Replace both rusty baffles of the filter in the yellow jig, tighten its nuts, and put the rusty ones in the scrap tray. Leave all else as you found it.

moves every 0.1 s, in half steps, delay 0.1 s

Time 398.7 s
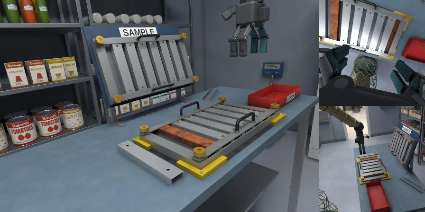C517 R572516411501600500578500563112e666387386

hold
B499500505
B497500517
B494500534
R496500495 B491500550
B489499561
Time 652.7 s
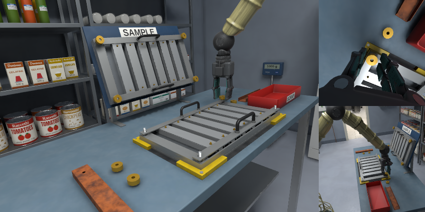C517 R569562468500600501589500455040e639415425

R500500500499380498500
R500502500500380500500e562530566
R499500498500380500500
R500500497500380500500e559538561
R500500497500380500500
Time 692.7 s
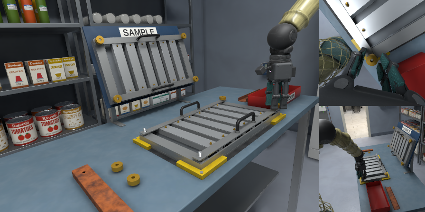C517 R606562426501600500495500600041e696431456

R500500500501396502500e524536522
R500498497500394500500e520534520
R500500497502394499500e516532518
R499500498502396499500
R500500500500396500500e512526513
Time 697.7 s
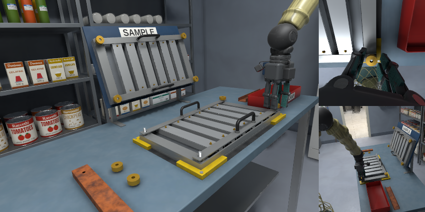C517 R606562427500600500582500557040e689419447

R499500498502390499500
R499500498500392500500e529544533
R500500500500392500500e531546532
R502500499500392500500
R499500498500394500500e519536523
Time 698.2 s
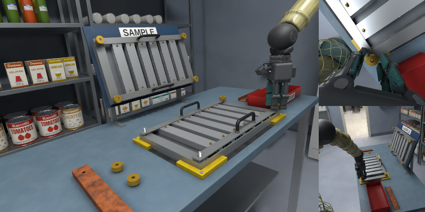C517 R606562427500600500495500600040e696431456

R499500498502394499500e519536523
R500500500502394499500
R502500499500396500500e517530517
R499498498500396500500
R499500498500394500500e513530515
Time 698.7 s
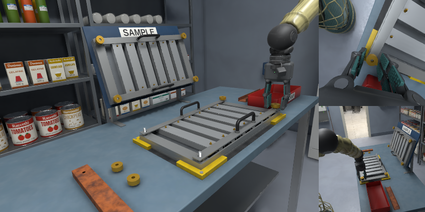C517 R606562426500600500414500552040e701439461

R499500498500394500500
R502500499500398500500e511528512
R500498500500428500500
R500500500500468500500
R499500498
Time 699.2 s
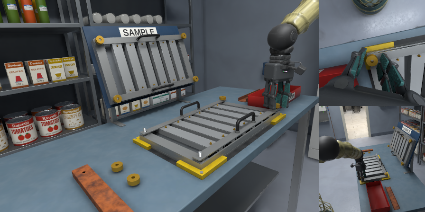C517 R606562427500600500404500473040e703444464

hold
R500500497500500500481
hold
R500498500500504500500
R500498500500536500500e498494497
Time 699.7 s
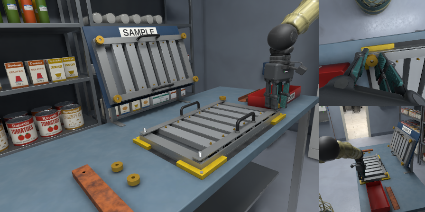C517 R606562426500600500404500472027e703444464

R500498500500576500500
R500498500500598500492e490478490
R500498500500606500500
R500498500500606500500e488474487
R500498500500606500500
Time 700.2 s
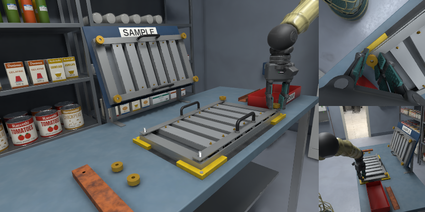C517 R606562426500600500411500546027e700439461

R500498500500604500500e486472483
R502498499500606500500
R503498500500606500500e482468478
R502498499499606498500e482468478
R502498499499608498500e478464476
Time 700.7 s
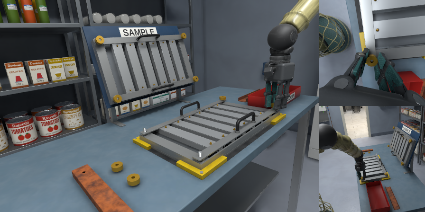C517 R605562426500600500488500599027e696430456

R502498499500610500500e475460471
R502498499500610500500
R502498499500610500500e469456463
R502498499500612500500
R502498499498614501500e459450453
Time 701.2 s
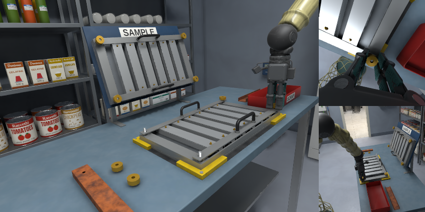C517 R606562426500600501578499562027e687418446

R502498499498616501500e457450450
R502498499500616500500e451450442
R502498499500618500500
R500498497500620500500e437448427
R500498497500620500500
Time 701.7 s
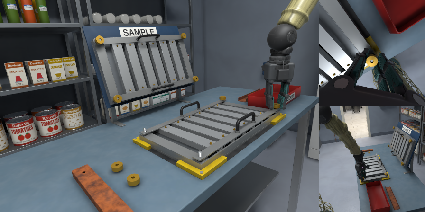C517 R606563426500600500592500460027e673405430

R500498497500620500500e431458421
R499498498500620500500e435466424
R500498500502612499500
R500498500502570499500
R500498500502514499513
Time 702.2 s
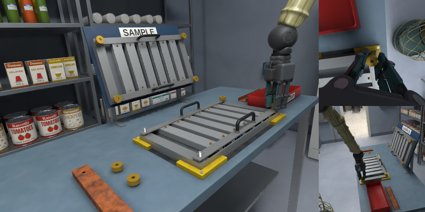C517 R606563426500600500510500401027e658397413

R500498500500452500500
R500498500502406499500
R500498500502386499500e557526565
R499500498500380500500
R500500500500380500500e568544581
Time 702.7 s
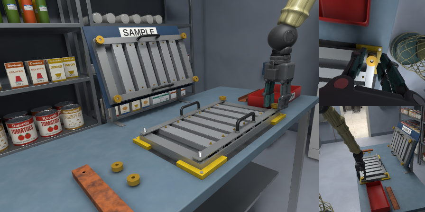C517 R606562426500600500568500427040e669402425

R502500499502380499500e566550578
R499500498502380499500
R499500498500380500500e558556567
R500500500500382500500e556558563
R502502499500386500500e549556554
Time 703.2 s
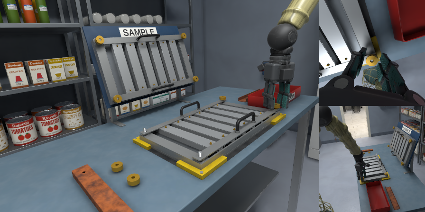C517 R606562426500600500595500530040e685416444

R500500497500388500500e540552545
R499500498502390499500e534548540
R499500498502390499500
R500500500500390500500e528542529
R499500498500392500500e528542529
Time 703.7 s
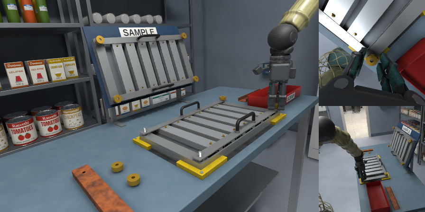C517 R606562426500600500523500597040e694428454

R502500499500394500500
R500500500500394500500e518534522
R499498498502394499500e518534522
R500500497502396499500
R499500498500396500500e513528515
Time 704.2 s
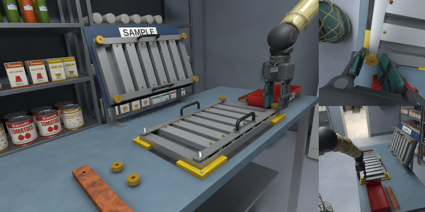C517 R606562426500600500431500573040e699437460

R499500498500396500500
R500500500500394500500e515528514
R502500499500394500500
R500500500500412500500e510522510
R499498498500452500500
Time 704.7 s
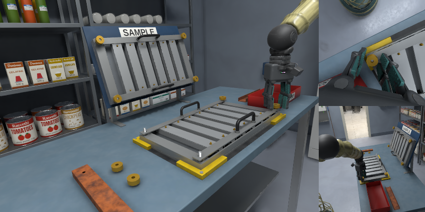C517 R606562426500600500401500485040e703444463

R499500498500486500500
R499500498500498500500
hold
hold
R502498499500502500481
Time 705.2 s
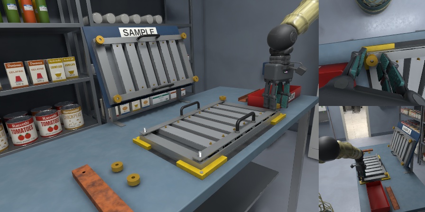C517 R606563426500600500404500472040e703445464

R502498499500512500500
R499500498500546500500e495492496
R502500499500584500500
R500500500500602500500e489478488
R502500499500606500494
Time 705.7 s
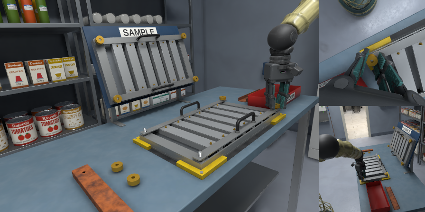C517 R606562426500600500403500524026e702441462

R502500499500606500500e485474486
R502500499500604500500e485474486
R502500499499604498500e483472483
R502500499499606498500e482468481
R502500499499606498500e480468480
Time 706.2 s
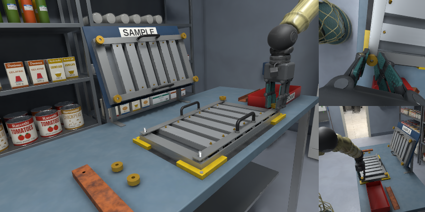C517 R606562426500600500465500594026e698434458

R502500499499608498500e476464478
R502500499499608498500e474462474
R502500499500610500500e472460471
R502500499500610500500
R502500499499610498500e466456463
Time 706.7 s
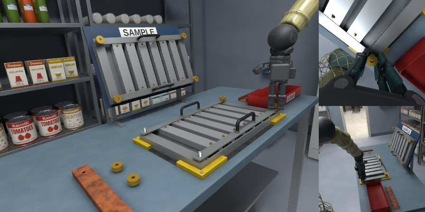C517 R606563426500600500561500579026e691423450

R502500499499610498500e464456460
R502500499500610500500e457452454
R502500499500612500500
R500500500500616500500e447448440
R500500500500618500500
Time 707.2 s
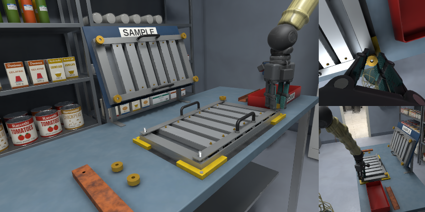C517 R606563426500600500599500488026e679410438

R500500500500620500500e435450426
R500500500499622498500
R500500500499622498500e428458421
R500500500502620499500e430464423
R500500500502604499500
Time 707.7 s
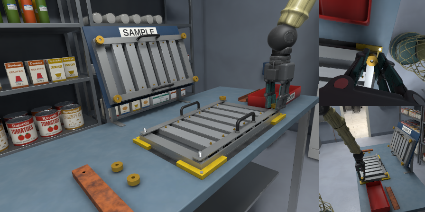C517 R606563426500600499532500405026e663399419

R500498500502560499500
R500498500502502499515e486496483
R500498500502442499500e520508520
R500500500502402499500
R500500500500384500500e559530568
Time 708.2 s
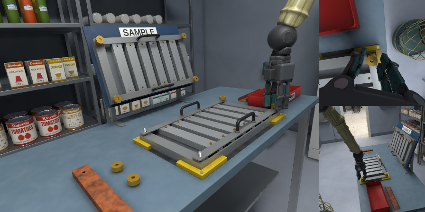C517 R606563426500600500544500410041e663399419

R500500500500380500500e569538579
R500500500500378500500e570546580
R500500497500380500500e564550575
R499500498500380500500e561554572
R500500500502380499500e557556565
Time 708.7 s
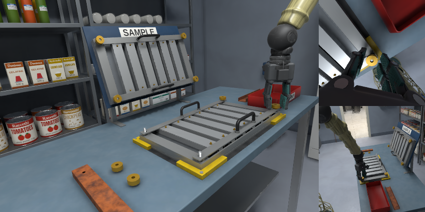C517 R606563426500600500600500501041e680411439

R500500500502382499500
R500500497500386500500e545552549
R500500497500388500500e541552547
R500500500500390500500e535548539
R500500500500390500500e529544533
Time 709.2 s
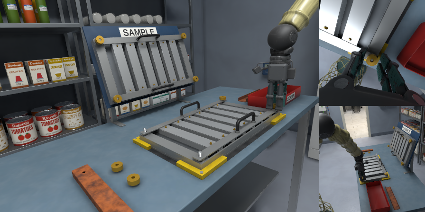C517 R606563427500600500547500588041e692425452

R500500497500390500500e528542529
R500500497502392499500e521538526
R499500498502394499500
R497500500500396500500e520534520
R499500498500396500500
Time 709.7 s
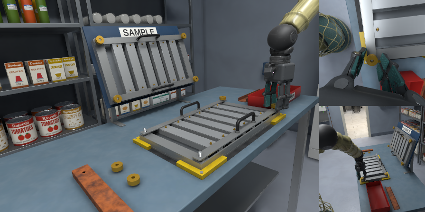C517 R606563426500600500452500588041e698435459

R502500499500394500500e518532519
R500500500500394500500
R500500500500396500500e513528515
R499500498500396500500
R500500497500396500500e511526512
